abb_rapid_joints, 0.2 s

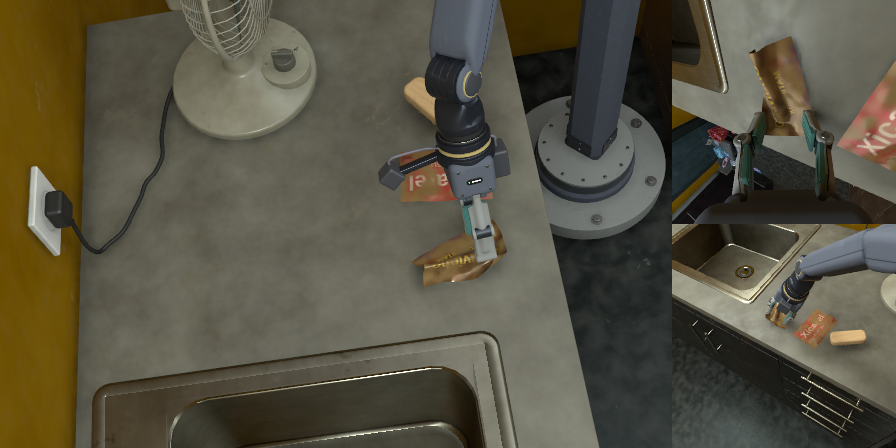R joints -7 48 11 85 16 28 39, 651 199 27, 27 33 -90, -57 -70 -43, 46. Camera 1110 552 1171, -28 -39 -88, -63 76 -14
MoveAbsJ [-7.4,48.5,10.7,84.9,15.8,27.6,39.5], vmax, fine, tool0;
g_MoveTo 46.5;

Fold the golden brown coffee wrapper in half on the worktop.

MoveAbsJ [-13.1,51.2,4.9,76.9,12.1,37.9,44.2], vmax, fine, tool0;
g_MoveTo 50.5;
